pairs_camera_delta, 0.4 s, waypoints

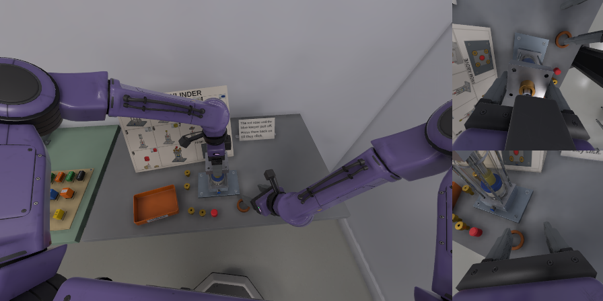R 97 155 676, -39 1 92, 82 -45 35, 65. L -32 39 640, 0 62 78, 9 78 -62, 76. Base. Head 6 51. Camera 681, 0 -62 -78

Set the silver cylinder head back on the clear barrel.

R: position x=+0 y=+0 z=+0 | L: position x=+0 y=+7 z=+8 grip=-10 | base forward=+0 left=+0 turn_left=+0.0
